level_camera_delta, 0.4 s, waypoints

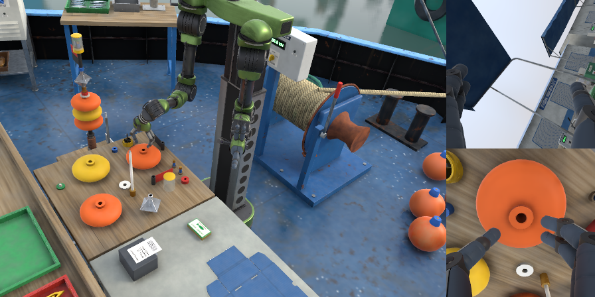R -290 1254 1554, 0 100 0, 97 0 -26, 52, tips 0 -35 145, 12 34 146, -12 34 147. L 141 880 1108, -11 -58 -80, -8 81 -58, 126, tips 0 75 145, 12 -74 147, -12 -74 147. Base. Camera 2178, 6 63 78, 100 -10 0

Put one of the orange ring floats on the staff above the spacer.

R501549501500500500501t500500500i500500500m500500500 L500500500500500500500 B500500500
